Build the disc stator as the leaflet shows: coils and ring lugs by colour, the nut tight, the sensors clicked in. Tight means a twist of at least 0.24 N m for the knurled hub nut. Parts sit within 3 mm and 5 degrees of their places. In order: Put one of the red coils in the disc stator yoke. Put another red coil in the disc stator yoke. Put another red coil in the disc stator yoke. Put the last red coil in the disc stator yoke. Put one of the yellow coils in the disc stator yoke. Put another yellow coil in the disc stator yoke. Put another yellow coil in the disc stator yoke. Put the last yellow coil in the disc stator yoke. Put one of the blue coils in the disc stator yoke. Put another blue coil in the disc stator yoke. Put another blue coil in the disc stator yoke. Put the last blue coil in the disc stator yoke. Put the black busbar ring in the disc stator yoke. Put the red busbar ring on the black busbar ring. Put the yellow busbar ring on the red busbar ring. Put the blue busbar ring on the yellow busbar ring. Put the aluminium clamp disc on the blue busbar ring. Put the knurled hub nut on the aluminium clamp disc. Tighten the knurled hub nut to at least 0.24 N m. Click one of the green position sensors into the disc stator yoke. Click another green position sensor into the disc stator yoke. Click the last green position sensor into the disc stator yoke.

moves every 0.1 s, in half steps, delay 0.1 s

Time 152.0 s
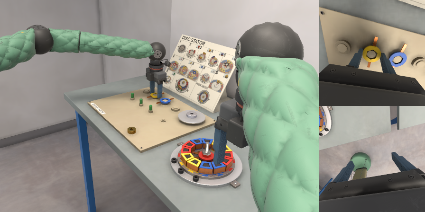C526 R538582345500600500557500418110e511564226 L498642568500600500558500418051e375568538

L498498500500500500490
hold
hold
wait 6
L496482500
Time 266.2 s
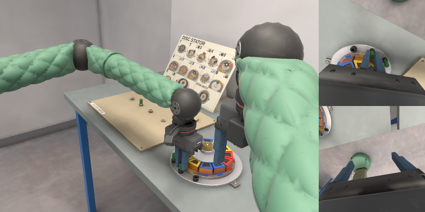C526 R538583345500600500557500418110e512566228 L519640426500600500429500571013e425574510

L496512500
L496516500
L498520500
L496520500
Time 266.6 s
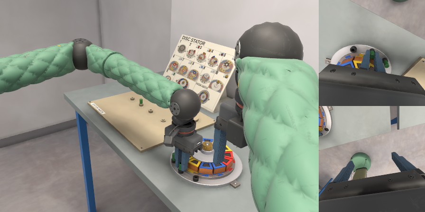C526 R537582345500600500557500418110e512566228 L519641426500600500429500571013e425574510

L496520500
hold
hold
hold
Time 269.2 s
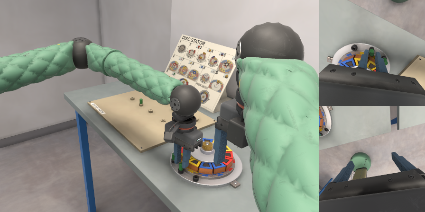C526 R538582345500600500557500418110e512566228 L519635426500600500429500571021e425571510

L483474549e475490520
L473488582
L463498610
L457498629e420512557
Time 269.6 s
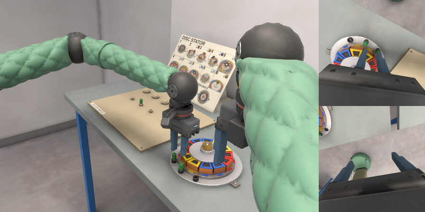C526 R538582345500600500557500418110e512566228 L515630438500600500429500571028e414570519

Re504502504 L455498633e418508555
L455496633e416508551
L457496629e419508545
L455500629e421512539
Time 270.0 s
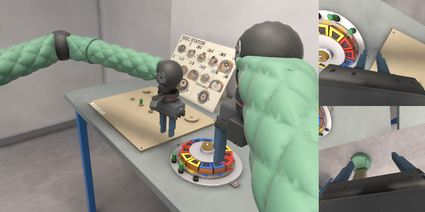C526 R538582345500600500557500418110e512567228 L507630465500600500429500571028e395571530

L457498631e424510535
L457498631e428508529
L455498633e430510525
L455498631e434512522
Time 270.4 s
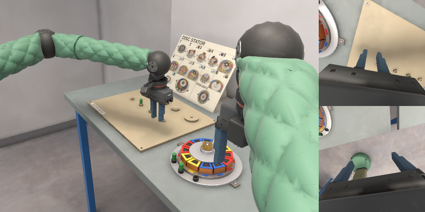C526 R538583345500600500557500418110e512567228 L498631493500600500429500571028e376572538

L457494631e441510518
L457496631e447508515
L455500631e447512513
L458498627e457508509
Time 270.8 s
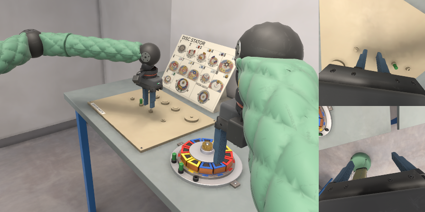C526 R538582345500600500557500418110e512567227 L489630520500600500429500571028e362573541

L460498620e465508508
Re507498509 L468496596e478506503
L480498555
L491500521
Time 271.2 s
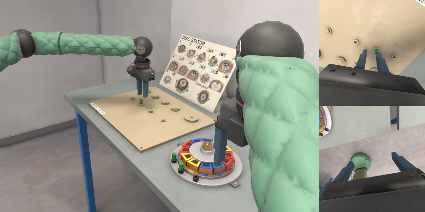C526 R537583345500600500557500418110e512567227 L482631543500600500429500571028e354574543

hold
hold
hold
hold
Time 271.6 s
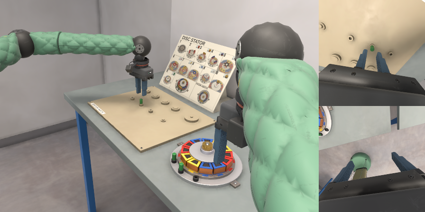C526 R538582345500600500557500418110e512567227 L481630544500600500429500571028e354573543

hold
hold
L498498498
hold
hold
L498498500
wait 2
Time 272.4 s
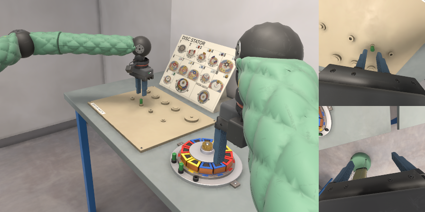C526 R538582345500600500557500418110e512567227 L482630544500600500429500571028e354573543

L498498500
L498502500
L498516500
L498536500
L496542500
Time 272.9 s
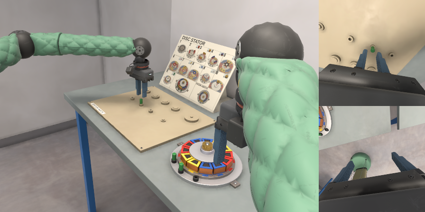C526 R538582345500600500557500418110e512567227 L482633544500600500429500571028e355574543

L496536500
L498524500
L498512500500500498472
hold
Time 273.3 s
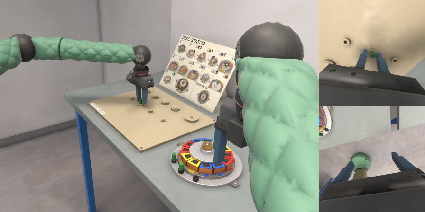C526 R538582345500600500557500418110e512567227 L482641544500600500429500571028e355578543

hold
L498498500
hold
hold
L500482498e518490497
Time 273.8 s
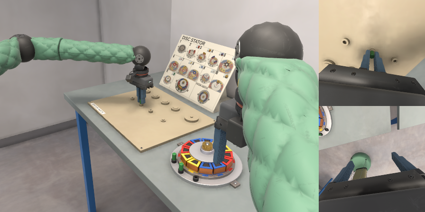C526 R538582345500600500557500418110e512567227 L481641544500600500429500571013e354578543

L500462498
L500438494
L503430484
L515452453
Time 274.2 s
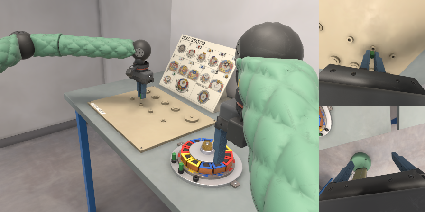C526 R538582345500600500557500418110e512567227 L482630543501600500429500571013e355574543

L530478416e551492491
L539498388e565498488
L544498375e573496485
L547500371e579500481
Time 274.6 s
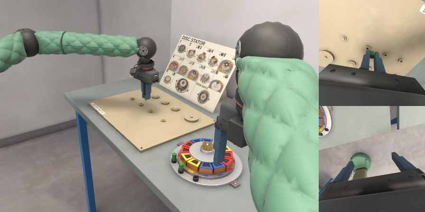C526 R538583345500600500557500418110e512567227 L490628522500600501429500571013e364572541

L547496369e586500478
L544496373e588498474
L545496371
L544498373
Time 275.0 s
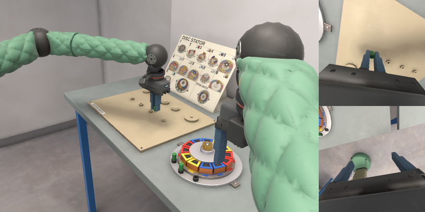C526 R538583345500600500557500418110e512567228 L500628495500600501429500571013e380570536

L547496371e599502460
L544498373e599496454
L545498371e599500450
L544500373e600508444
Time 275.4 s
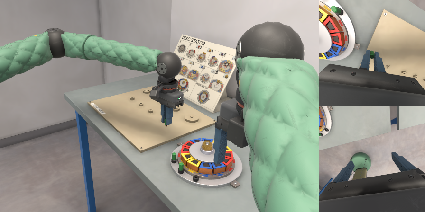C526 R538583345500600500557500418110e512567227 L511628468500600501429500571013e399569528

L547494371e602502439
L544498373e601506432
L546494373e597502428
L544498375e595508422
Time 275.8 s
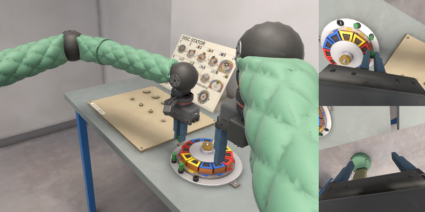C526 R538583345500600500557500418110e512567228 L521628440500600500429500571013e419569515

L544494377e593504420
L535498398e577510429
L523504425e556508444
L511528459
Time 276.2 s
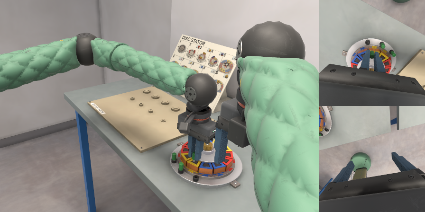C526 R538583345500600500557500418110e512567228 L529629419500600501429500571013e433568502

L505538486
L498542502
L496530504
L496514502
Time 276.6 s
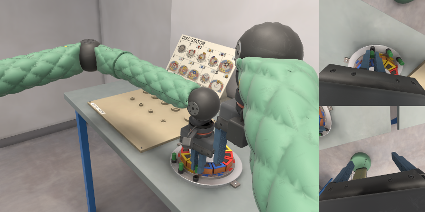C526 R538582345500600500557500418110e512567228 L530637417500600500429500571013e435573501

hold
hold
hold
hold
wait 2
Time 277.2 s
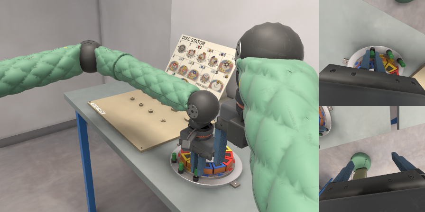C526 R538582345500600500557500418110e512567228 L530638417500600500429500571013e435573501

L498496502
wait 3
L496498500
L494500500
L496502500
L496504502
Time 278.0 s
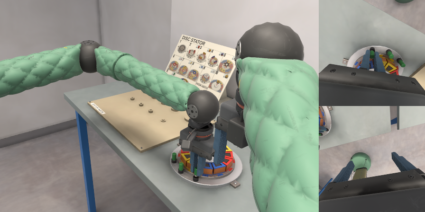C526 R538582345500600500557500418110e512567228 L530638417500600500429500571013e435574501

L496506500
L498508500
L498510500
L496510500
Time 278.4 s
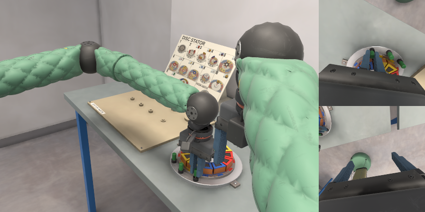C526 R538582345500600500557500418110e512567228 L530640417500600500429500571013e435575501

L496506500
L496510500
L496514500
L498520500
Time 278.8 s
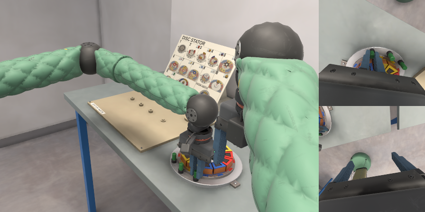C526 R537582345500600500557500418110e512567228 L530641417501600500429500571013e435575501

hold
L496520500
hold
hold
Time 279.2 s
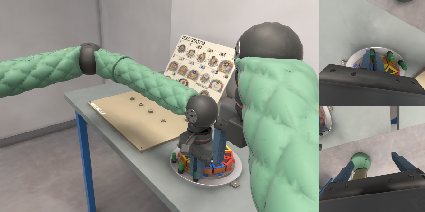C526 R537582345500600500557500418110e512567228 L530641417501600500429500571013e435576501

hold
L496512500e509508493
Re502498502 L496508500e508508495
L496504500e507504492
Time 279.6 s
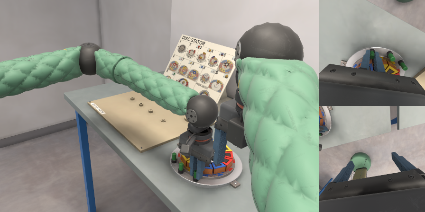C526 R538582345500600500557500418110e512565228 L530641417500600500429500571013e435575501

L496500500
L496496500
L496492500
hold
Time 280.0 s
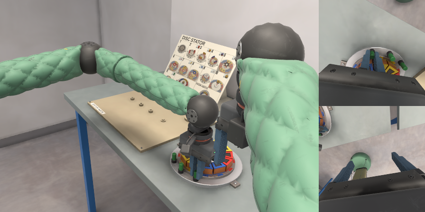C526 R538583345500600500557500418110e512567228 L530641417500600500429500571013e435575501

hold
L496496500
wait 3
L496496500500500500510
L496496500500500500508
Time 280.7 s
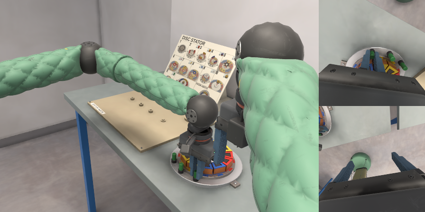C526 R538582345500600500557500418110e512567228 L530641417501600500429500571013e435575501

hold
hold
L498492502
L498474500
